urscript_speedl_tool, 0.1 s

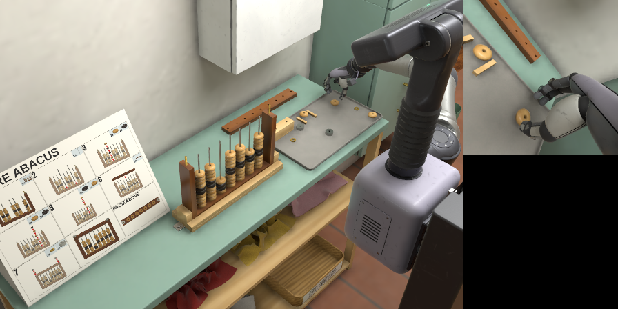R 337 1033 1463, 0 100 0, -70 0 72, 36, tips 12 15 104, 20 64 105, 6 64 105, -8 34 55. Base. Camera 1086, 0 66 75, 100 0 0

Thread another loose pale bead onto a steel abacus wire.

speedl(in_tool([-0.008, 0.000, -0.004, 0.00, 0.00, 0.00]), a=5)
rq_move(142)
set_thumb([0.000, 0.000, 0.000])
set_index([0.000, 0.000, 0.000])
set_middle([0.000, 0.000, 0.000])
set_ring([0.000, 0.000, 0.000])
set_base([0.000, 0.000, 0.00])
